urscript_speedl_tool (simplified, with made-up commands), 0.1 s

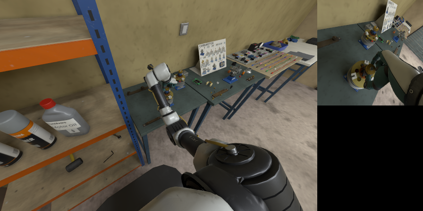R 64 469 588, -8 100 6, 65 1 76, 23, tips 16 21 107, 17 72 108, 7 45 63, -10 43 56, -22 41 51. Base. Head -31 46. Camera 611, 1 73 68, 100 -1 0

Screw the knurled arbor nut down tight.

speedl(in_tool([0.000, 0.000, 0.000, 0.08, -0.36, -1.97]), a=5)
rq_move(196)
set_thumb([0.000, 0.000, 0.000])
set_index([0.000, 0.000, 0.000])
set_middle([0.000, 0.000, 0.020])
set_ring([0.000, 0.000, 0.000])
set_little([0.000, -0.010, 0.010])
set_base([0.000, 0.000, 0.00])
set_head([0.00, 0.00])
